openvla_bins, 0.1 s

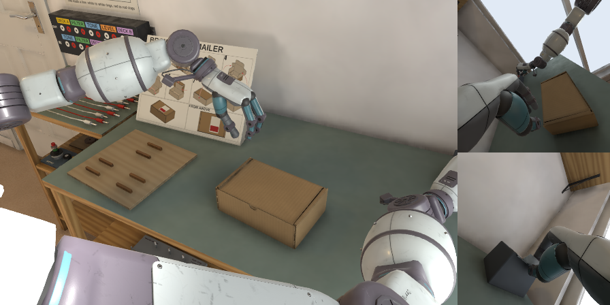R 590 69 907, 80 20 56, 37 -91 -20, 0, tips 21 49 153, 25 69 155, 9 54 87. L 34 -54 987, 23 82 52, -89 -5 46, 20, tips 22 -37 153, 30 -78 155, 6 -78 155. Base. Camera 710, -6 -80 -59

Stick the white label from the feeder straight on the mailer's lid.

129 122 126 128 128 128 0 128 128 128 128 128 128 128 128 127 128 128 128 128 128 128 43 128 128 128 128 128 128 128 128 128 128 128 128
